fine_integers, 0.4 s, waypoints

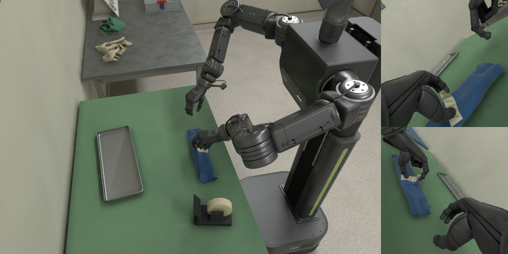R 444 -187 67, 12 7 -99, 84 52 14, 31, tips 12 17 104, 20 61 105, 5 61 105, -8 34 55, -18 33 50. L 455 -5 40, 34 -7 -94, -92 20 -34, 29, tips 13 -19 104, 20 -60 105, 5 -60 105, -8 -34 55, -18 -33 50. Base. Camera 621 750 912, -12 -70 -70, -98 18 -2
44450,-18741,6695,14878,26813,1891,3094,1208,1750,10421,1960,6111,10492,518,6097,10514,-840,3407,5512,-1788,3272,4991,45474,-540,4040,-18195,22508,-3990,2907,1260,-1876,10441,2009,-6044,10505,542,-6043,10523,-840,-3399,5529,-1789,-3259,5001,0,0,0

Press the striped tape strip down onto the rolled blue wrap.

44448,-18750,6685,14878,26813,1887,3086,1212,1758,10422,1962,6105,10494,515,6103,10511,-843,3405,5462,-1762,3284,5039,46122,-702,4223,-18196,22509,-3990,6279,1261,-164,10447,2009,-7632,10512,544,-7626,10526,-845,-3426,5459,-1767,-3263,5010,-16,-17,-3
